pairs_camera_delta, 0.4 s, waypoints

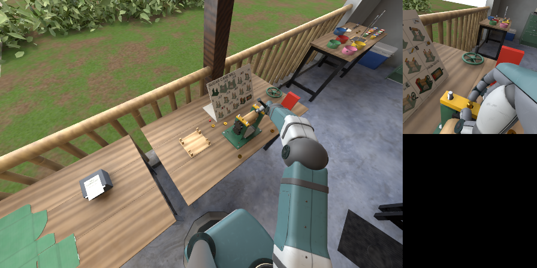R 373 -163 909, -34 11 93, 78 -53 34, 7, tips 18 31 106, 18 62 109, 6 46 63. Base. Head 60 57. Camera 1628, 0 -54 -84

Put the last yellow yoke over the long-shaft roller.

position x=+0 y=+3 z=+3 grip=-7 thumb thumb_x=-1 thumb_y=+6 thumb_z=-3 index index_x=+1 index_y=-8 index_z=-4 middle middle_x=+0 middle_y=+0 middle_z=+0 | base forward=+0 left=+0 turn_left=+0.0 | head pan=-0.1 tilt=+0.0
